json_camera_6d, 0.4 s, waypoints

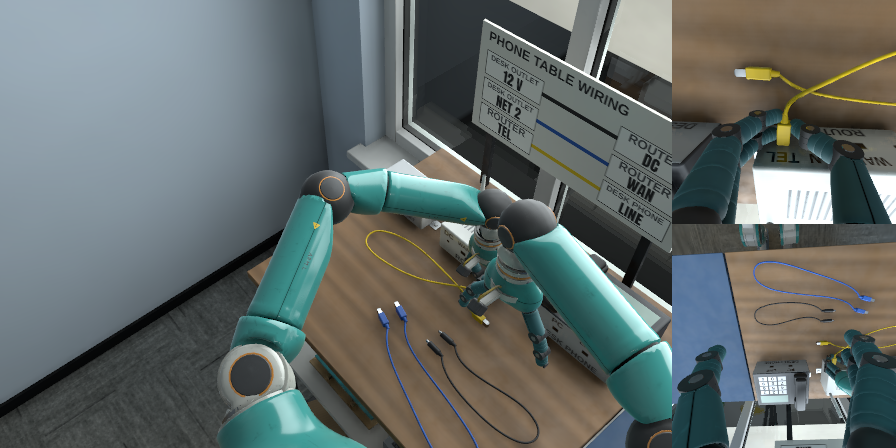R 259 157 1027, 7 65 76, -62 -57 54, 126, tips 0 -75 146, 12 74 147, -12 74 147. L 308 122 1364, 13 64 76, -60 -56 57, 7, tips 0 14 145, 12 -9 146, -12 -13 146. Base. Camera 1175, -7 -65 -76
{"right": {"position": [0.259, 0.157, 1.027], "rotation": [-0.783, 0.504, -0.365, -0.619, -0.567, 0.543], "gripper": 0.126, "thumb": [0.000, -0.075, 0.146], "index": [0.012, 0.074, 0.147], "middle": [-0.012, 0.074, 0.147]}, "left": {"position": [0.308, 0.122, 1.364], "rotation": [-0.790, 0.529, -0.308, -0.599, -0.562, 0.570], "gripper": 0.007, "thumb": [0.000, 0.014, 0.145], "index": [0.012, -0.009, 0.146], "middle": [-0.012, -0.013, 0.146]}, "base": [0.000, 0.000, 0.000]}

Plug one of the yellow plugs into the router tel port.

{"right": {"position": [0.260, 0.156, 1.027], "rotation": [-0.783, 0.503, -0.366, -0.619, -0.567, 0.543], "gripper": 0.126, "thumb": [0.000, -0.075, 0.146], "index": [0.012, 0.074, 0.147], "middle": [-0.012, 0.074, 0.147]}, "left": {"position": [0.317, 0.116, 1.368], "rotation": [-0.789, 0.533, -0.305, -0.600, -0.562, 0.570], "gripper": 0.000, "thumb": [0.000, -0.012, 0.131], "index": [0.012, 0.012, 0.136], "middle": [-0.012, 0.007, 0.137]}, "base": [0.000, 0.000, 0.000]}
